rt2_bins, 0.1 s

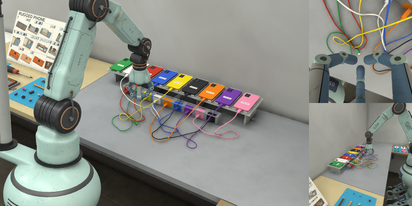R 409 -54 109, -4 0 -100, -3 -100 0, 15, tips 0 -16 133, 14 8 132, -13 8 132. Base. Camera -874 -842 1019, 74 41 -53, 48 -87 0

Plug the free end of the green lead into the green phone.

0 120 131 123 127 126 100 227 128 128 128 128 128 128 128 128 128 128 128 128
